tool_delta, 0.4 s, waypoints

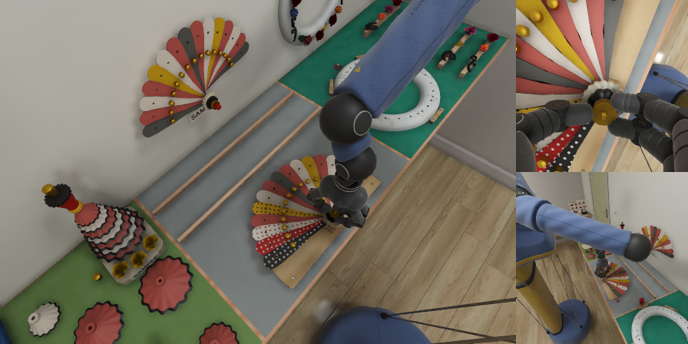R 152 743 298, 0 100 0, 88 0 -48, 16, tips 0 -21 158, 15 18 160, -15 18 160. Base. Camera 1590, -6 86 51, 100 8 0

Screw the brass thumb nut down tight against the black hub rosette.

R502501500500500592485t500504498i500496499m500497499 B500500500
